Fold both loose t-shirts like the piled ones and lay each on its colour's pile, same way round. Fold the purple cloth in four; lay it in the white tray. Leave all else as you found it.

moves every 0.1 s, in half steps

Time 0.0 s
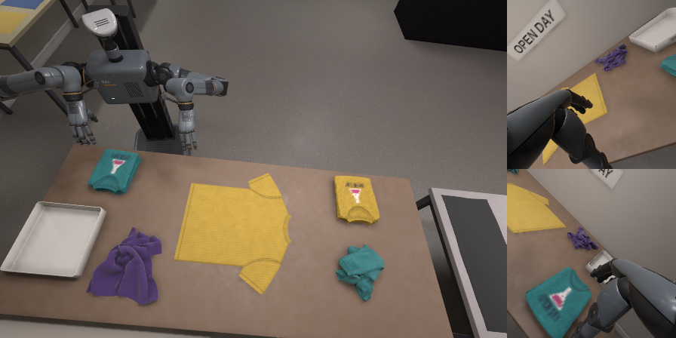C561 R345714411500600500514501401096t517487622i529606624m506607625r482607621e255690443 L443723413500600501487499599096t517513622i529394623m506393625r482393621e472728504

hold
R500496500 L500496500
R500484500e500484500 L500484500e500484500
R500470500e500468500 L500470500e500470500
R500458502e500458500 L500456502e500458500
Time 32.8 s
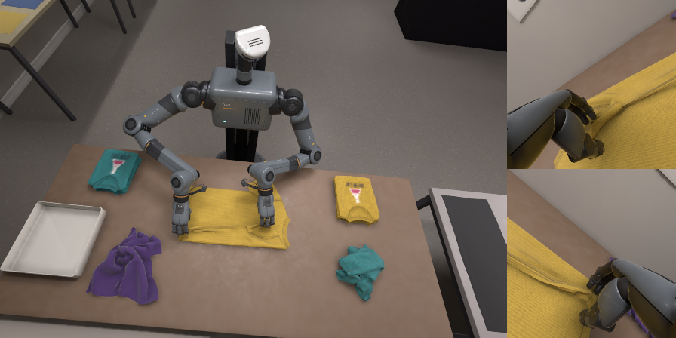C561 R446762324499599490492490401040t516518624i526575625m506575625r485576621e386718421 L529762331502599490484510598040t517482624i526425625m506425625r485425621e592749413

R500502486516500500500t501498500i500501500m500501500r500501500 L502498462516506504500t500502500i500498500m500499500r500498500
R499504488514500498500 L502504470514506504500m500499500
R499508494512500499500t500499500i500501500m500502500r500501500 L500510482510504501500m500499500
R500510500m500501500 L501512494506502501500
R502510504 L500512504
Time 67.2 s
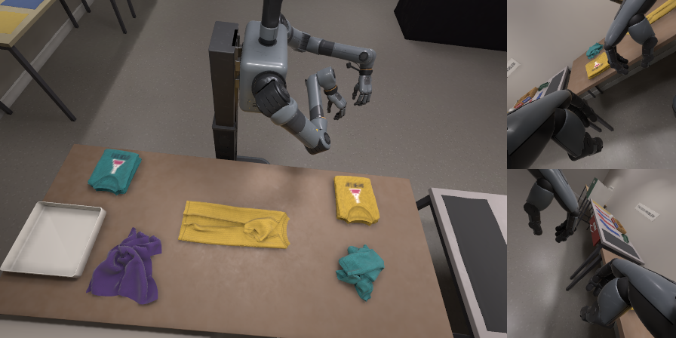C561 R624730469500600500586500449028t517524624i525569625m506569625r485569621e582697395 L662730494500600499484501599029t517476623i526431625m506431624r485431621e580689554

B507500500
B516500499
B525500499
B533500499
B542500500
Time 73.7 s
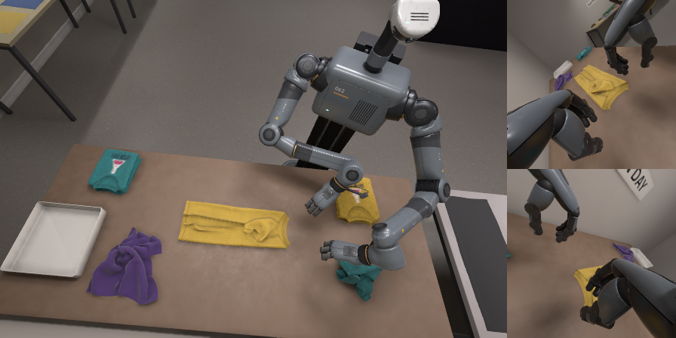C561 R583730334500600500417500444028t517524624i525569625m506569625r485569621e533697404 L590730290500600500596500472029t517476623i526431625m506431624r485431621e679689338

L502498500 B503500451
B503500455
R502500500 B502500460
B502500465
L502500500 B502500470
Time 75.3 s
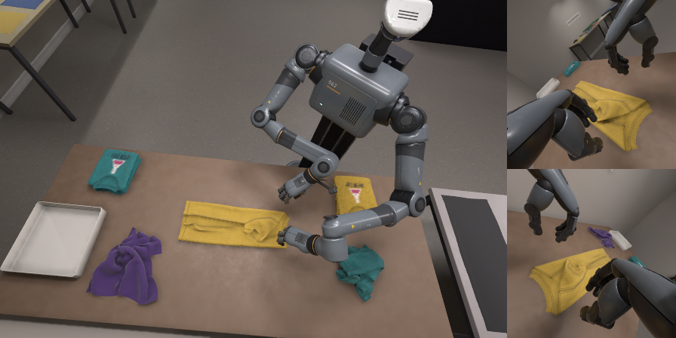C561 R558730345500600500406500465028t517524624i525569625m506569625r485569621e526697424 L554730300500600500587500451029t517476623i526431625m506431624r485431621e652689326

R500520498 L500520502
R499544494500500502500i500501500m500501500r500501500 L502544502502500502500
R497566490498500504500 L502566504
R495580487498500504500t500499500 L502578504502500504500
R495584489498500504500e510510503 L501582506502500504500
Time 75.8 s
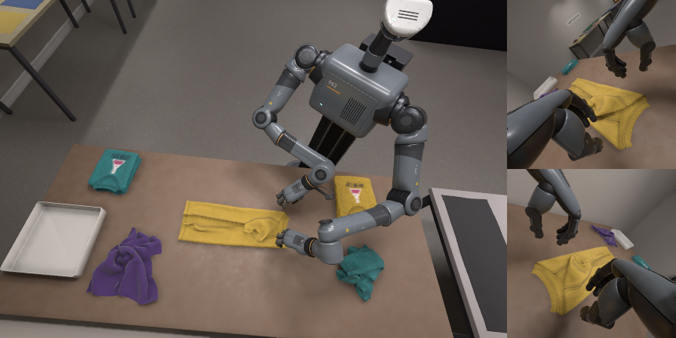C561 R558741343498600500406498465029t517524624i526570625m506570625r485570621e529700425 L554741301499600501587502451029t517476623i526431625m506431624r485431621e652694329

R497576492498500504500e510506501 L501576506502500504500
R497566494498498504500e512508499 L502566504502500504500
R498556496498498504500e512508499 L502554502502498504500t500501500i500499500m500499500r500499500
R498546498498500504500 L500544504
R498534498 L498534502502500502500
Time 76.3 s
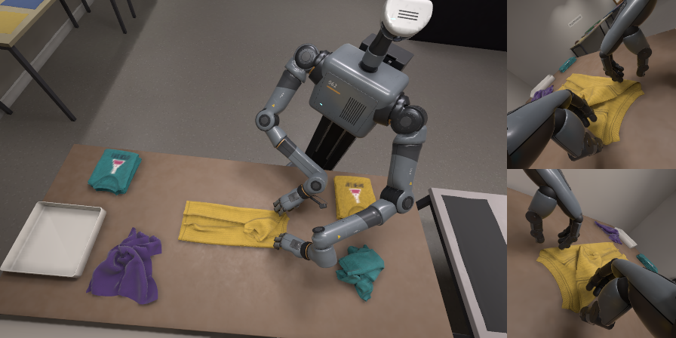C561 R557760341494600498407494465030t517524624i526570625m506570625r485570621e532702425 L555760302495600503587506451030t517476623i526430625m506430624r485430621e650698333

R498528500 L498530502
R498524500 L500524502
R500520500 L500520502
R500516500500500502500 L500516502
R500510498 L500510500
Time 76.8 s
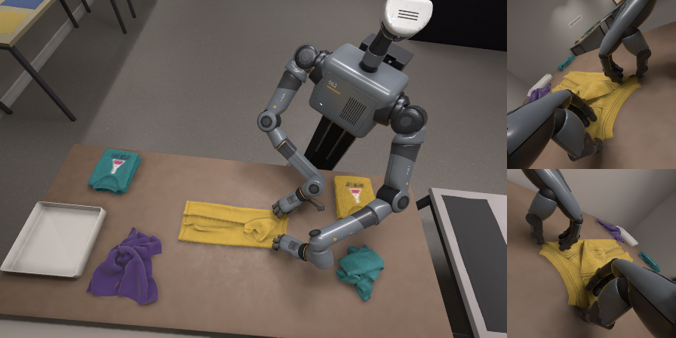C561 R556767341493600498407493465030t517524624i526570625m506570625r485570621e534703425 L554767302494600504587507451030t517477623i526430625m506430624r485430621e648700334

hold
R500504500m500501500
hold
Rt501500500
Ri500501500
hold
L500502500
R500506500m500501501 L500504500
L500506500
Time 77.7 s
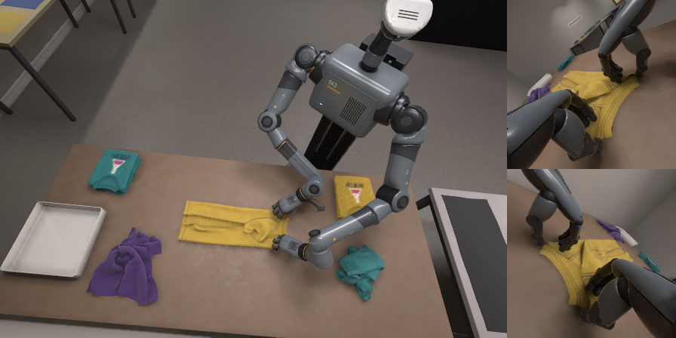C561 R556767341493600498407493465030t516524623i526570625m506570624r485570621e534703425 L554767302494600504587507451030t517477623i526430625m506430624r485430621e647700335

Rt501501500i500498500m500499500r500499500 L498506500t500498500i500502500m500502500r500502500
R498506500t501505499i500497499r500495500 L498506500t501494499i500504499m500501500r500506500
R496506498t501512497i499493498m500497499 L496506500t501486497i499508498m500503499
R494506497t502520495i499489498m500495499r500496500 L496506502t502478494i499512497m500506499
R494504497t502523493i499487497m500494499 L496504502t502477492i499513496m500507498r500502500
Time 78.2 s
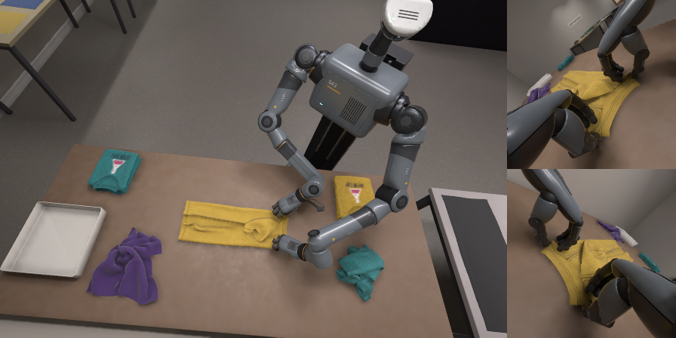C561 R556767340493600497407492465018t517532622i525566623m506567623r486566621e534703425 L554768302494600503587507451017t517468622i525435623m506432623r486435621e647700335

Rt502518494i499489497m500494499r500498500 L498502502t502483494i499511497m500507499r500502500
R498504500t501511496i499491497m500494499r500496500 L498502502i499508498m500506499r500503500
R496504500t501508497i499492498r500495500 L498502502t501491497r500503500
Rm500495499 L496502502i499509498m500505499r500504500
R494504499t501508497r500497500 Lt501492497r500504500
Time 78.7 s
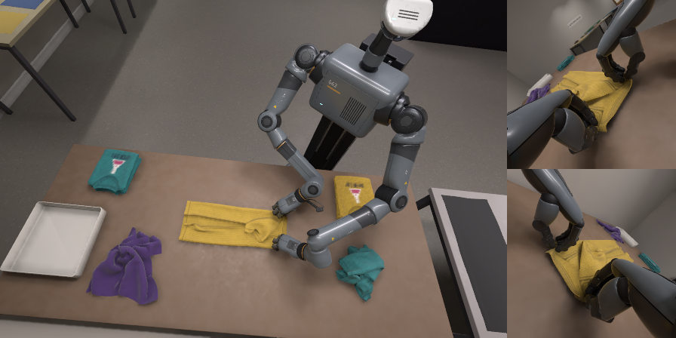C561 R555767340493600497407492465000t518544619i525559623m506562623r486560621e534703425 L553768303494600503587507451000t518456619i525441623m506438623r486439621e646700335

Rt501510497i499491497m500495499r500498500 L496504502t501491497i499509497m500505499
R494504499m500495499r500498500 L496504502r500503500
R494504499t501512495i499489496m500494499r500498500 L494504503t501488496i499511497m500505499
R492504499t501514493i499487495m500493498 Lt501486494i499512496m500505498
R492504499t502515493 L496504504t502485493i499513495m500506498r500501500
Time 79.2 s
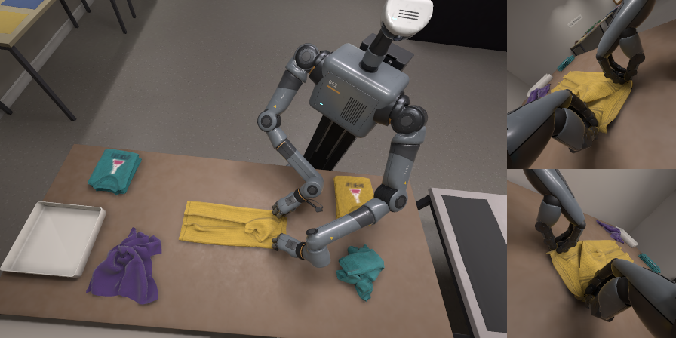C561 R554767340493600497407492465000t518544620i525560624m506560623r487557621e533703425 L552768304494600504587507451000t518457620i525442624m506441623r487444621e646700335

R492504499i499486495r500499500 L496504502t502483493i499514495m500507498r500502500
L496504502
Rt502516493m500493498r500499500 Lt502482492
Ri499486495 Li499515494m500507497r500501500
Ri499485495r500499500 Lt502481492i499516494r500501500
Rt502517492m500493497r500499500
Ri499485494r500499500 Lt502481491m500508497r500501500
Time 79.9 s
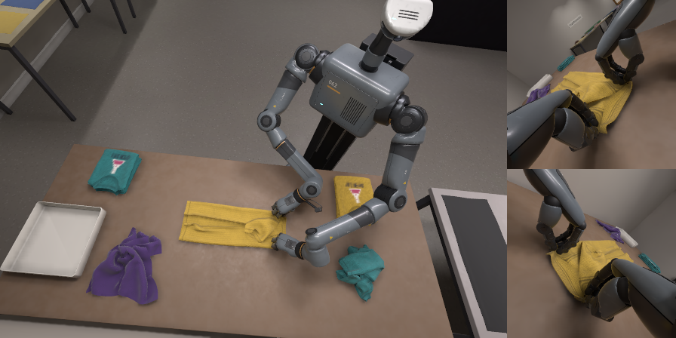C561 R554767339493600497407492465000t518543620i525559624m506559624r487555621e533703425 L551768304494600504587507451000t518457621i525442625m506442624r487447621e645700335

Rt502518492m500492497r500499500 Lt502480491i499517493r500501500
Lr500501500
R498506500 Lm500508497
Ri499485494 Lr500501500
hold
Rr500499500
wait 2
R498500500e496492500 L502500500
R498490500e496482500 L502490500e502484500
R498476500e498470502 L500476498e500470500
R500462502i499484494e498462502 L500462498e500460500
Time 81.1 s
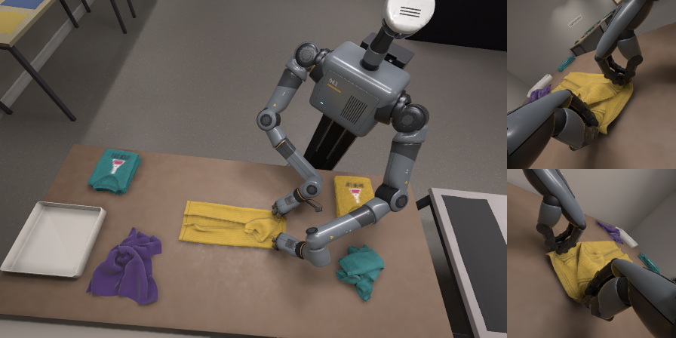C561 R553764339493600498407493465000t518544620i525559624m506559624r487553621e533699425 L551765304494600504587507451000t518456621i525442625m506443624r487448621e645697335

R500452502t502519492e498458502 L500452502i499518493m500508497e502458498
R500450500e498458502 L500450502e504458498
R500452500m500491496e498458500 L500452500r500501500e504460500
R500458500t503519491i499483493r500499500e500458500 L500460500t502479490e502460500
R500462500e500460500 L500462500e500460500
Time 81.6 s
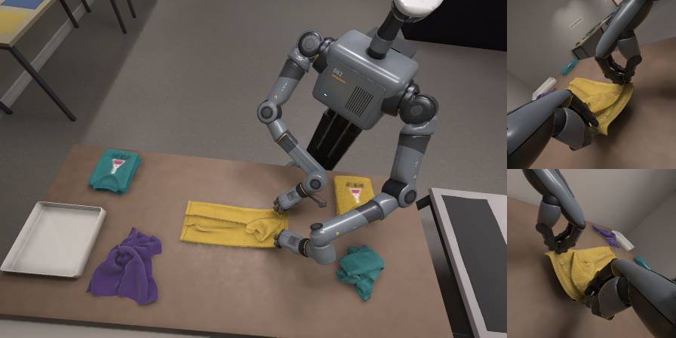C561 R553752339493600498407493465000t517544621i525559625m506559624r487553621e532688425 L552753304494600504587507451000t518456621i524442625m506444624r487449621e646686335

R500460500e500460500 L500458500e500460500
R500460500e500460500 L500460500i498518493m500508496e500460500
R500462500e500460500 L500462500e500460502
R500462500i499490496e500460500 L500460500e500460500
R500460500e500460502 L500462500r500501500e500460500
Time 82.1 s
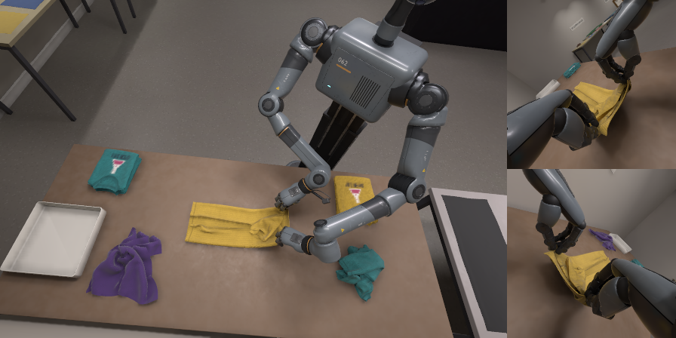C561 R553741339493600498407493465000t516547620i524552623m506558624r487552621e532677425 L552742304494600504587507451000t518457621i524442625m506444624r487449621e646675334

R500460500r500499500e500460502 L500462500t503478490e500460500
R502460500i499489495m500491497e500460502 L500460502e500460502
R502460500t504517492e500460500 L500458502i498519492e500460502
R500460502e500460502 L500458502e502460500
R500460502i499488495m500491496e500460502 L500460500e500460500
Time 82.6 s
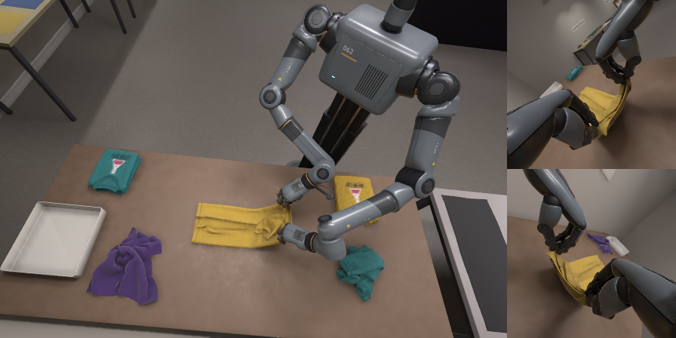C561 R553730339493600498407493465000t516547620i524553623m506558625r487552621e532666425 L552731304494600504587507451000t518456622i524442625m506444624r487450621e646665335

R500460500m500490496e500460500 L500460500e500460500
R500460500r500499500e500460500 L500460500e500460500
R500464500e500460500 L500464500e500460502
R500474500t504518491i499488494e502462500 L500474500e496462504
R500486500e502476500 L500486500e496478502
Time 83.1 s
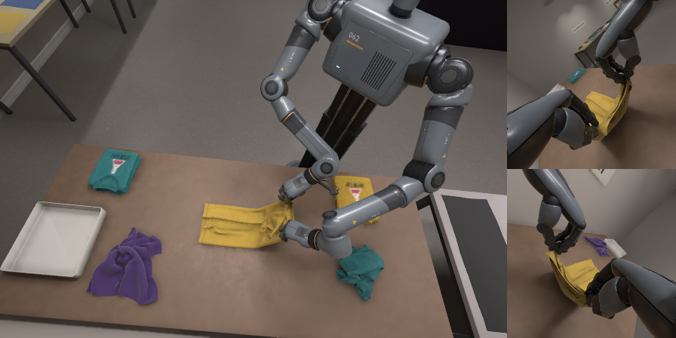C561 R553721339493600498407493465000t516546620i524553623m506558625r487551621e533656425 L551721304494600504587507451000t518456622i524442625m506444624r487450621e645654335

hold
hold
hold
hold
hold
hold
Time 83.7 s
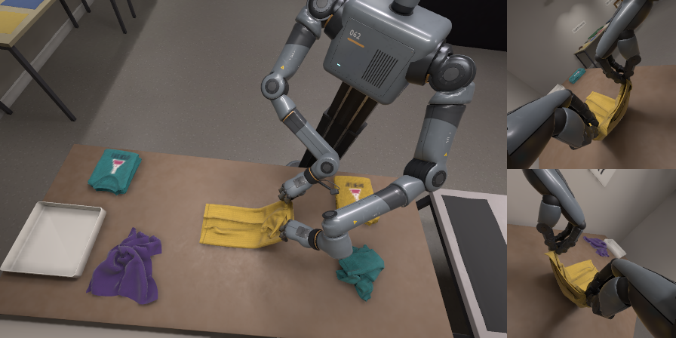C561 R553720339493600498407493465000t516546620i524553623m506558625r487551621e533655425 L552721304494600504587507451000t518456622i524442625m506444624r487450621e645653335

hold
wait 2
R498486502 L496486502500500502500
R496470504500500502500 L492470501
R492452503502500502500 L488450501498500504500
R487440505502500504500 L482438502497500506500
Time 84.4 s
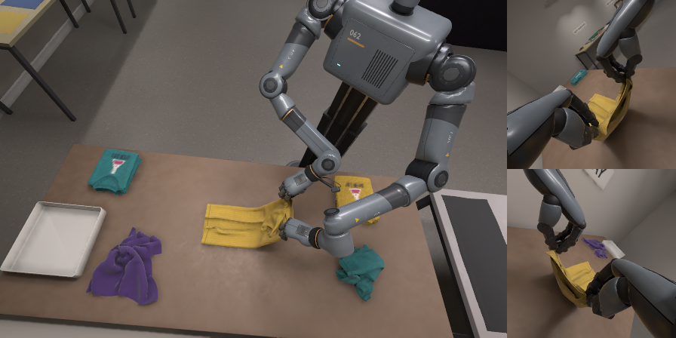C561 R552714340492600498407492465000t516546620i524553623m506558625r487551621e531654425 L550715304492600503587508451000t518456622i524442625m506444624r487450621e647652334

R487436505502500504500 L482434502499500506500
R487436505504500504500e481480494 L484432500500500504500
R488434503504502504500e481478490 L486432500500500504500
R488432503503502506500 L488432501497500506500
R490434503503500506500 L492432501497500506500
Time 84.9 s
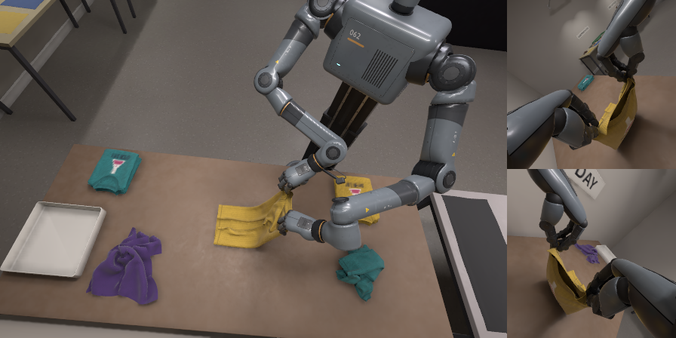C561 R548697341488599500407489465000t516546620i524553623m506558625r487551621e526649424 L545697304488599501586511451000t518456622i524442625m506444624r487450621e648649331

R488432503501498506500 L494430501499498506500
R490432503501496506500 L496430500501496506500
R490430503501494506500e481474490 L496430502501494506500
R490428501501494508500e472456485 L498428500499494508500
R488428501501494508500e455418473 L498430500499494508500
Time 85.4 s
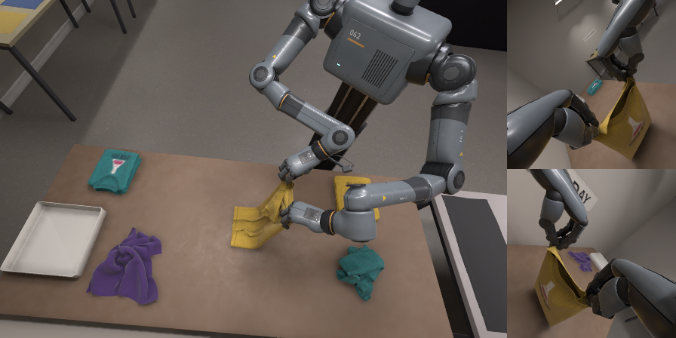C561 R545678341482598500409483462000t516547620i524553623m506558625r487551621e520642422 L543678304481598500587517454000t518456622i524442625m506444624r487450621e651646329

R490428501499494506500e449394470 L498430500501494506500
R490430503501494506500e457396475 L498432500501494506500
R490434503501494506500e470410482 L500434500501494508500
R490436501501494508500e479422488 L502438502501494508500
R492440501499488506500e480430498 L504442502499488506500
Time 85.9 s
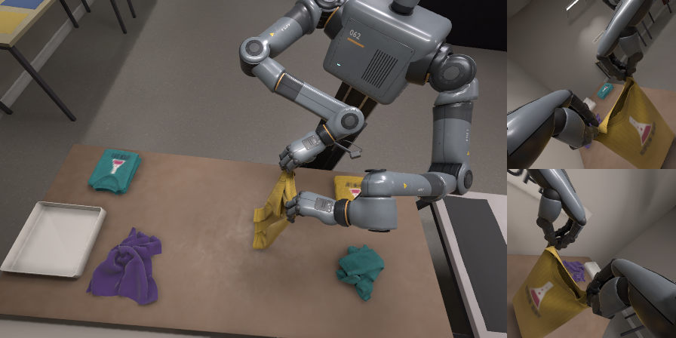C561 R542660342475597499413477456000t516547620i524553623m506558625r487551621e510617417 L543660304475597500588523459000t518456622i524442625m506444624r487450621e654643327

R492444501500484504500e475432511 L506446503500482504500
R490448503500480504500e478432514 L508448503500480504500
R490450501500478504500e480434518 L509450505499478506500
R490452499500478504500e481446524 L513454506499478506500e514498502
R492454499500478504500e483460526 L517456506498478504500e524494499
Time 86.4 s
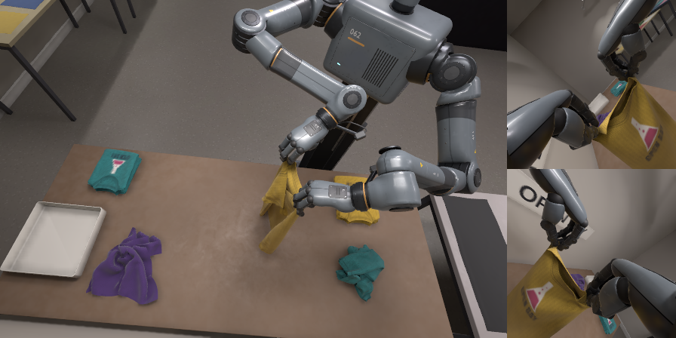C561 R539646341472596493424473441000t516547620i524553623m506558625r487551621e504600421 L545646305471595494593527476000t517456622i524442625m506444624r487450621e659641327

R492456497500476504500 L524458505498478504500
R493456495498476504500 L526458505500478504500
R490458497498478504500 L525460507500478504500
R490464497500478504500 L525464507500478504500
R492472497500482504500 L521474507500482502500
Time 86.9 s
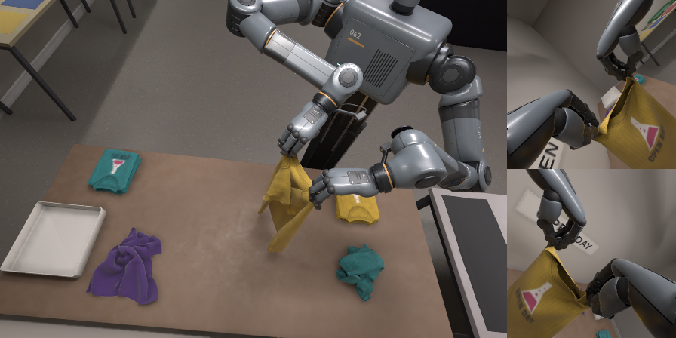C561 R537635340470595486439470427000t516547620i524553623m506558625r487551621e500593429 L551635306469594486595531496000t517456622i524442625m506444624r487450621e666640327

R494480497500488504500 L518482504500488502500
R496490498500494502500 L510490501500494502500
L504498498500498500500
L500500498
hold
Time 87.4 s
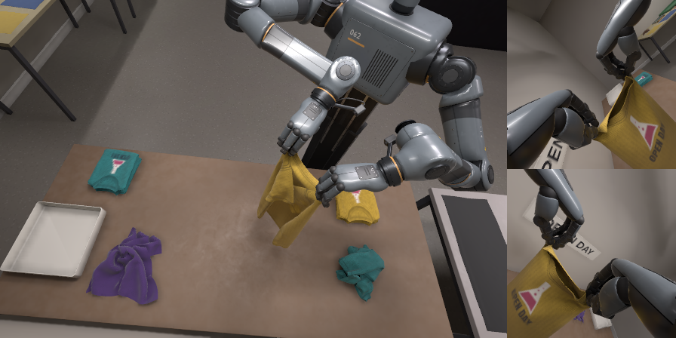C561 R536633339470594485444469423000t516547620i524553623m506558625r487551621e499592431 L554633306469594484595531502000t517456622i524442625m506444624r487450621e667640328

hold
hold
hold
R500500502 L500498502
R500500502
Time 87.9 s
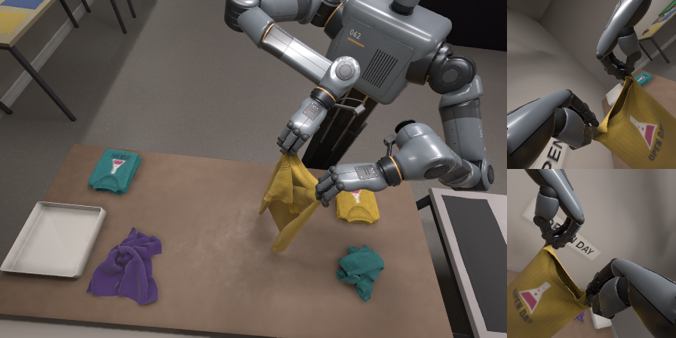C561 R536633340470594485444469423000t516547620i524553623m506558625r487551621e499592431 L553633306469594484595531502000t517456622i524442625m506444624r487450621e667640328

R500500502
hold
hold
hold
hold
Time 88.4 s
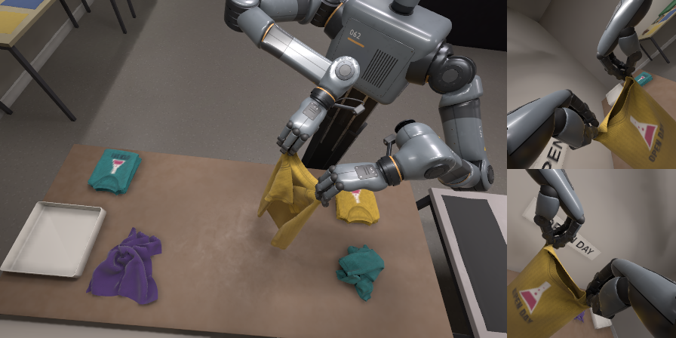C561 R536633340470594485444469423000t516547620i524553623m506558625r487551621e499592431 L553633307469594484595531501000t517456622i524442625m506444624r487450621e667640328

hold
L500500500
hold
hold
hold
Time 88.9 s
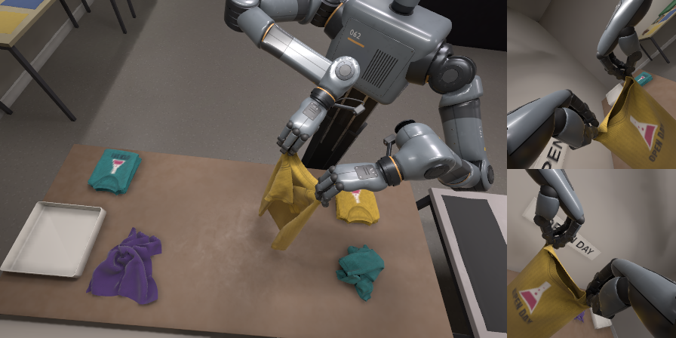C561 R536633340470594485444469423000t516547620i524553623m506558625r487551621e499592431 L553633306469594484595531501000t517456622i524442625m506444624r487450621e667640328

hold
hold
hold
hold
hold
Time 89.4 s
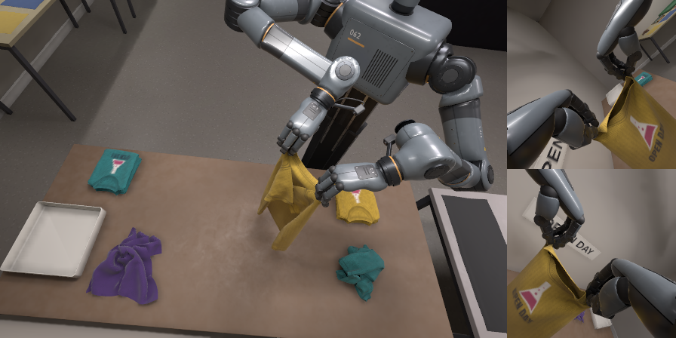C561 R536633340470594485444469423000t516547620i524553623m506558625r487551621e499592431 L553633306469594484595531501000t517456622i524442625m506444624r487450621e667640328

hold
hold
hold
hold
hold
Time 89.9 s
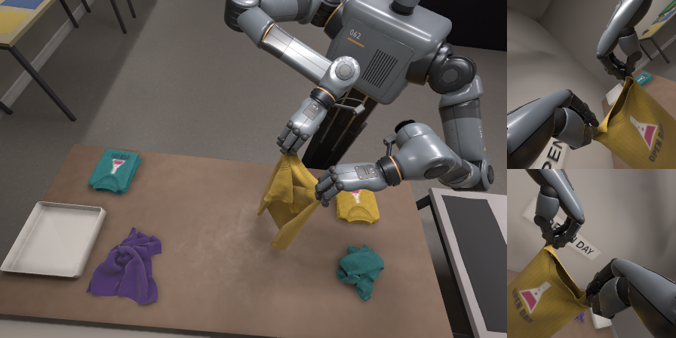C561 R536633340470594485444469423000t516547620i524553623m506558625r487551621e499592431 L553633306469594484595531501000t517456622i524442625m506444624r487450621e667640328

hold
hold
hold
hold
hold
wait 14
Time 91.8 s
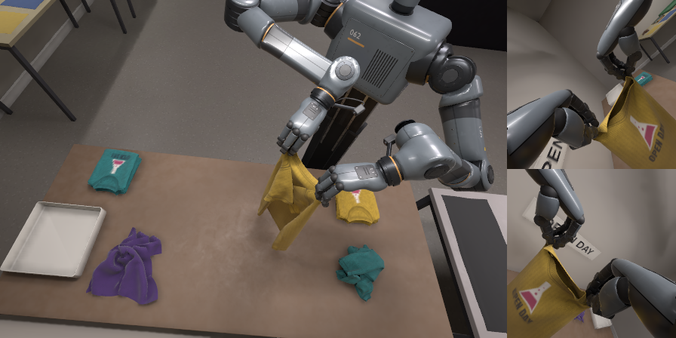C561 R536633340470594485444469423000t516547620i524553623m506558625r487551621e499592431 L553633306469594484595531501000t517456622i524442625m506444624r487450621e667640328

B499500500
B491500501
B478500502
B463500505
B451500507
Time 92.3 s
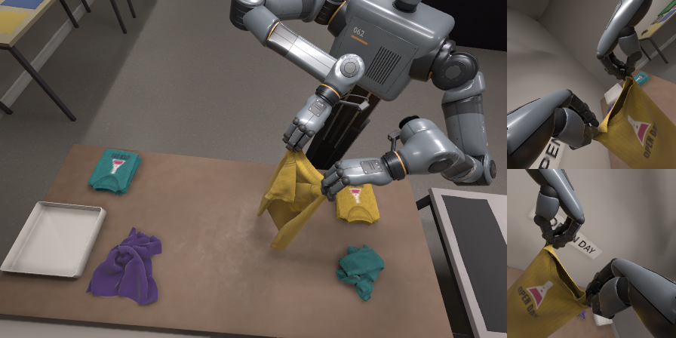C561 R542634346470594485444470423000t516547620i524553623m506558625r487551621e505592437 L560634312470594485595531502000t517456622i524442625m506444624r487450621e674640335

B444500508
B443500508
B448499508
B458500507
B471500503
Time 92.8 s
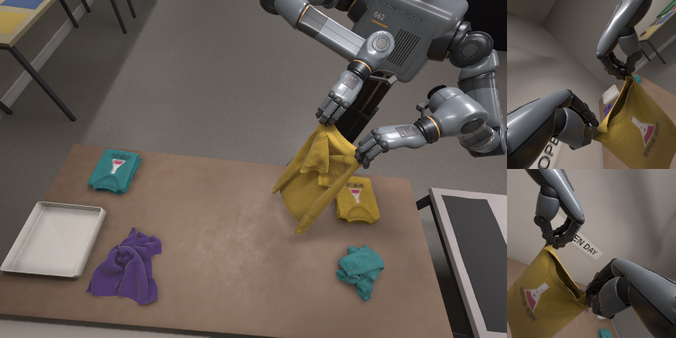C561 R566632367470594483447468422000t516547620i524553623m506558625r487551621e524592454 L585632334469594483595532505000t517456622i524442625m506444624r487450621e696640357

B487500500
B497500506
B499500516
B497500531
R510496503 L510496503m500509496 B496500544
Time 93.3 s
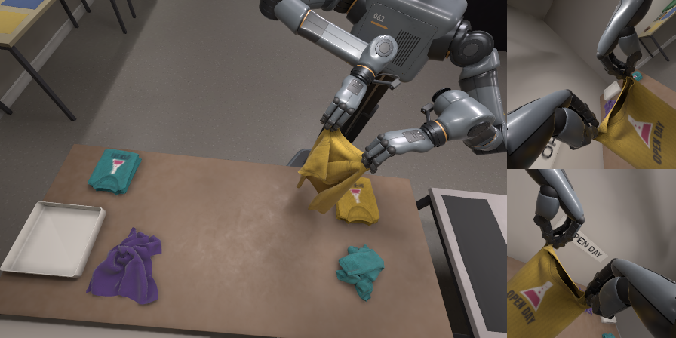C561 R571633362472594482451470418000t516547620i524553623m506558625r487551621e527592452 L592633331471594482595531511000t517456622i524442625m506444624r487450621e703640362

B494500555
L512498501 B493499564
R504500498 L504500498500498500500 B493499571
B492499575
L498500500 B492499576
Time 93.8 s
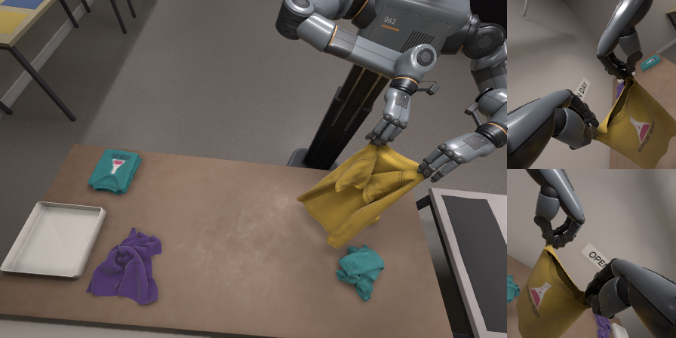C561 R601633351476594476471469410000t516547620i524553623m506558625r487551621e537592426 L628633325476594476589531532000t517456622i524443625m506444625r487450621e729640381

B492499577
R502496504498498500500 B492499575
B492499570
R500500504500500500500 B493499561
B495499552
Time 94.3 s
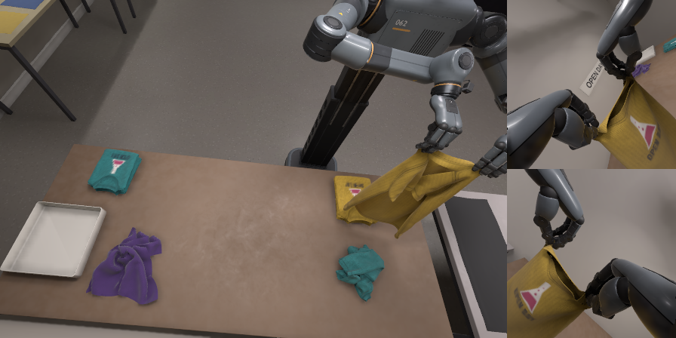C561 R639633347484594470498469405000t516547620i524553623m506558625r487551621e554592402 L673633330484594470577531556000t517456622i524443625m506444625r487450621e752640410

L494500499t504478489r500501500 B496500540
R492500497 L492500497 B497500529
B498500516
R496500502 L494500499
R496500502 L496500500
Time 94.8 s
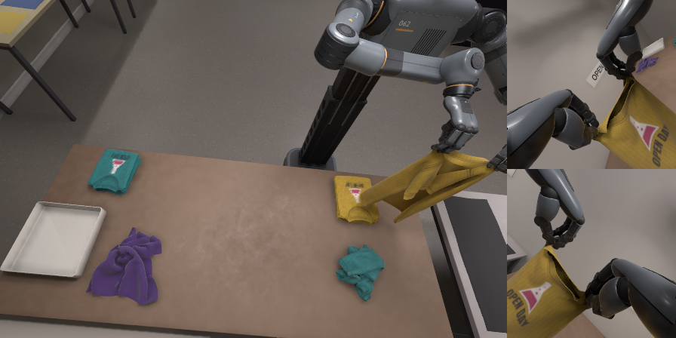C561 R648633347487594469505469405000t516547620i524553623m506558625r487551621e561592395 L683633333486594468572531562000t517456622i524443625m506444625r487451621e757640421

hold
hold
hold
hold
hold
